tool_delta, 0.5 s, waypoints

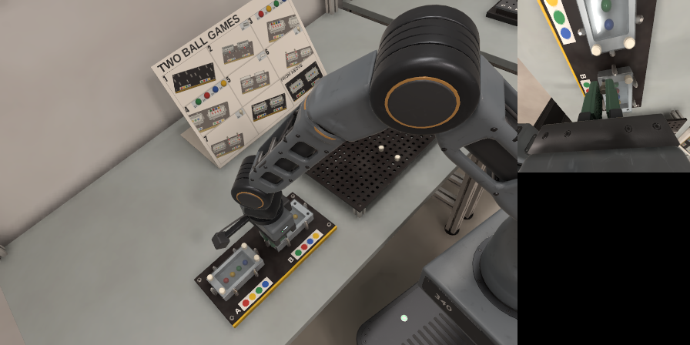R -106 715 388, 0 100 1, -67 0 75, 10. Base. Camera 751, -15 78 60, 98 19 0

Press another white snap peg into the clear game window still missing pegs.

R500500516500500500490 B500500500
